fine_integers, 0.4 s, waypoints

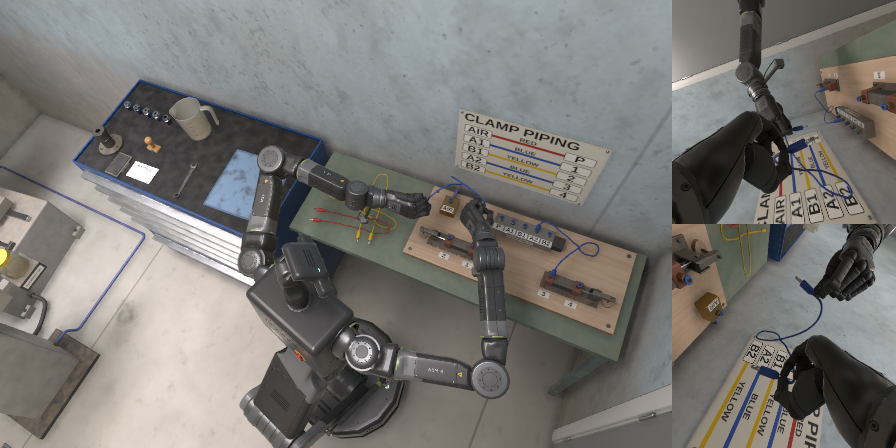R 602 -220 270, 94 9 -33, -8 100 3, 0, tips 18 38 107, 19 52 109, 6 44 70, -10 40 63, -21 40 56. L 516 -77 275, 90 -30 -33, 26 95 -15, 0, tips 17 -42 107, 19 -54 109, 6 -46 63, -10 -43 55, -22 -42 51. Base. Camera -91 -534 1594, 25 42 -87, 66 -73 -16
60216,-21976,26962,-539,19085,872,0,1842,3831,10682,1891,5173,10913,599,4354,7035,-960,4044,6286,-2101,3978,5626,51643,-7728,27522,1601,19144,-3225,0,1702,-4163,10748,1865,-5443,10863,618,-4570,6265,-1032,-4347,5533,-2180,-4164,5064,0,0,0

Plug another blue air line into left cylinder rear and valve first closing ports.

66988,-26126,22962,-545,19035,835,19,1835,4339,10391,1993,4563,10504,581,4371,7068,-969,4041,6300,-2097,3994,5596,55547,-16514,24279,1545,19108,-3292,0,2139,-6424,9039,2357,-3342,9261,618,-4524,6214,-1066,-4297,5571,-2129,-4153,5096,-2,-3,-7
